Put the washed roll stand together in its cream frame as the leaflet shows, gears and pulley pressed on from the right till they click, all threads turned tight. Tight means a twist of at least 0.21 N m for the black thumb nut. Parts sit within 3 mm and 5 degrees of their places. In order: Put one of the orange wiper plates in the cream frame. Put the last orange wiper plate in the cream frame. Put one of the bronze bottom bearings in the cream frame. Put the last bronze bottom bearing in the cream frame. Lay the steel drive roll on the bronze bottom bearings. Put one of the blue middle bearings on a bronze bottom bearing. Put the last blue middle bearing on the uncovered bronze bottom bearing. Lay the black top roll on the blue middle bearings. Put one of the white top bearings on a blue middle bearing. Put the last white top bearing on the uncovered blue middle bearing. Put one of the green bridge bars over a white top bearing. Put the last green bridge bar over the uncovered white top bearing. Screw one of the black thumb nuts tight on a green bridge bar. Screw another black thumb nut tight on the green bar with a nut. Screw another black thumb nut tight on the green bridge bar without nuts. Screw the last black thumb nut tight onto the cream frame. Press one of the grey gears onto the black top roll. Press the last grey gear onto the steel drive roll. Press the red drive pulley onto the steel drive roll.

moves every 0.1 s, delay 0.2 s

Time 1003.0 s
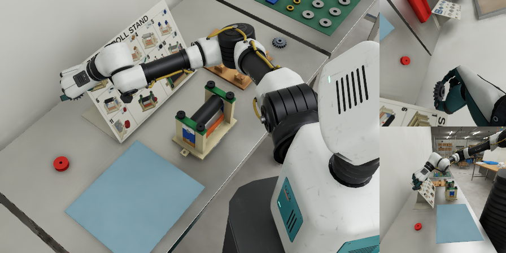C556 R414745449464580548418498442030t513516624i516576625m506545563r489543556l478542551e529702451

B478497495
B470496493
B462495491
B455494489
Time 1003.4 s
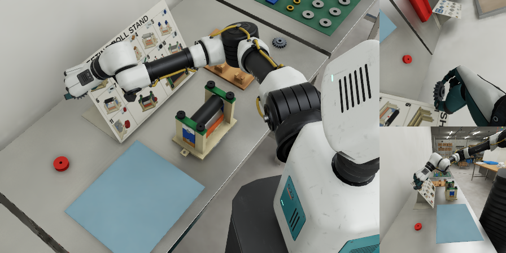C556 R420746452465580548418499443030t513516624i516576625m506545563r489543556l478542551e539701455

B449493488
Rt503522496i501480496r500501500 B444493487
B440492486
B438492485
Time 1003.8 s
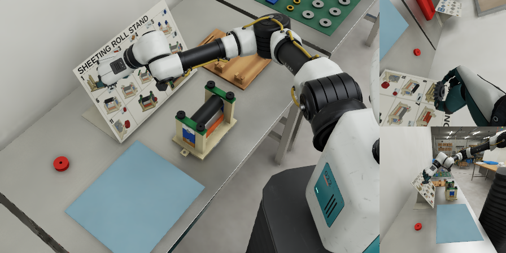C556 R444745464466580550416498446030t513516624i516576625m506545563r489543556l478542551e564702462

B436492484
B435492485
B437492485
B439492486
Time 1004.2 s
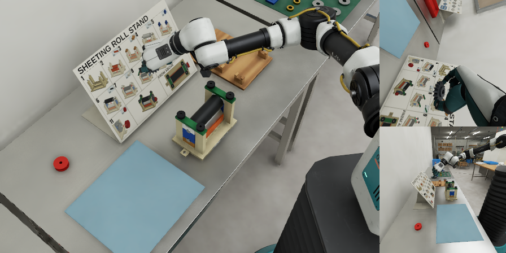C556 R477745478469580551414498450030t515516624i515576625m506545563r490543556l478542550e596702471

B443492486
B447493487
Rt500522496 B454494489
B460495491
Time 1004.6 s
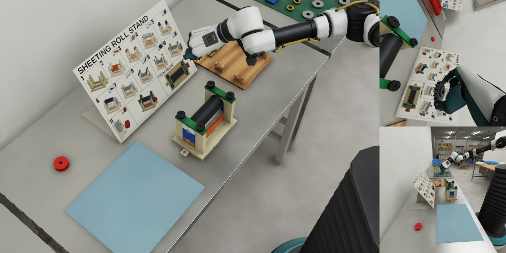C556 R508745490471580552411498454030t515516624i515576625m506545563r490543556l478542550e626702478

B467496492
B475496494
B484497496
B493499498
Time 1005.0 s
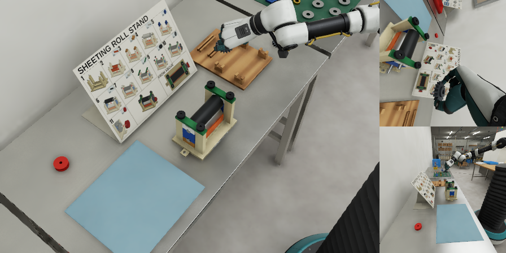C556 R529745497472580553410498456030t514516624i515576625m506545563r490543556l478542550e643703481

hold
hold
hold
hold
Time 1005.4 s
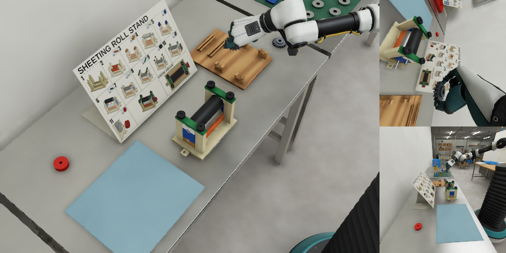C556 R532745498473580553410498456030t514516624i515576625m506545563r490543556l478542550e646703481

hold
R502499499496502501500
R501502498491504501500
R500504498487506502500
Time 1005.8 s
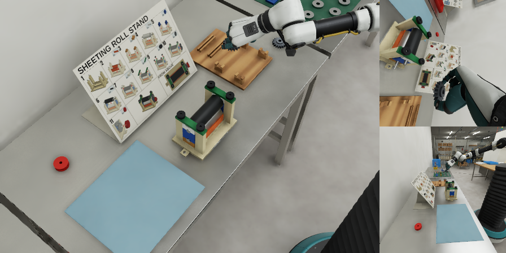C556 R531745498473580553410498457030t514516624i515576625m506545563r490543556l478542550e646702481

R500505498485507502500
R501506498484508502500
R501506498483508502500
R502507498482508502500
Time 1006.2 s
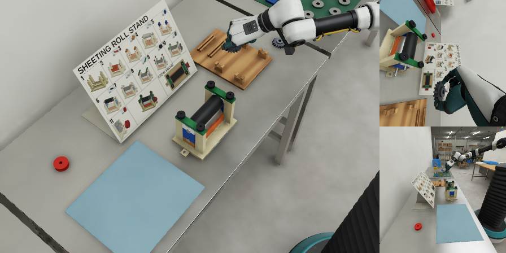C556 R532748497475588539407489466030t514516624i515576625m506545563r490543556l478542550e646701482

R502506498482508502500
R502507498483509502500
R501507498483509503500
R501508498482509503500
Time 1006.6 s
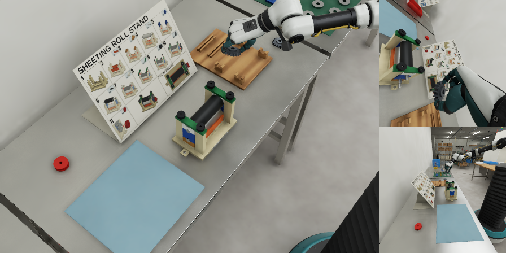C556 R532752496476595519404480481030t513516624i515576625m506545563r490543556l478542550e646701482

R502507498482508502500
R502507498483508502500
R502507498483508502500
R502508498483508502500
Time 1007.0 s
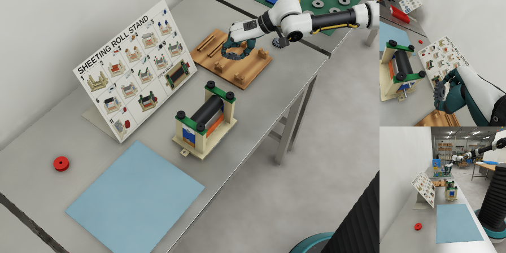C556 R532756495475597498403475498030t513516624i515576625m506545563r490543556l478542550e646702481

R502508498483508502500
R502508497483509502500
R502508498482509502500
R502508497482508502500
